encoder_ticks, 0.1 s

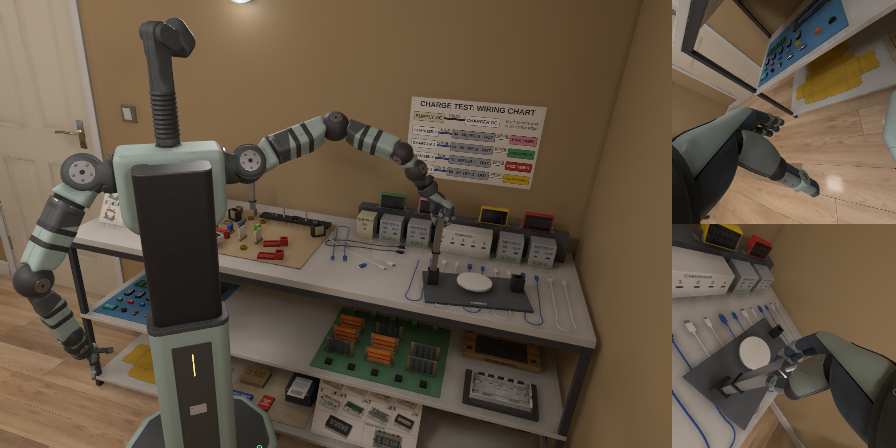R joints 152 66 -117 69 -36 -7 48, -68 -805 1015, 2 -1 -100, -42 -91 0, 15, tips 12 26 104, 20 54 105, 6 53 105, -9 36 47. L joints 154 146 -44 65 -26 -1 -131, 167 303 528, 1 -2 -100, -100 0 -1, 81, tips 13 10 103, 18 -89 104, 3 -90 105, -11 -90 102. Torso joints 782. Base. Camera -1272 19 1620, 86 -33 -40, -34 -94 3
3773,2798,719,2832,1634,1966,2590,15,12,26,104,20,54,105,6,53,105,-9,36,47,3804,3709,1544,2787,1755,2035,560,81,13,10,103,18,-89,104,3,-90,105,-11,-90,102,782,0,0,2048

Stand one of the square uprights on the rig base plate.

3775,2807,722,2825,1639,1968,2591,0,13,39,100,19,47,103,5,46,102,-9,36,47,3804,3709,1544,2788,1754,2036,560,81,13,10,103,18,-89,104,3,-89,105,-11,-90,102,782,0,0,2048
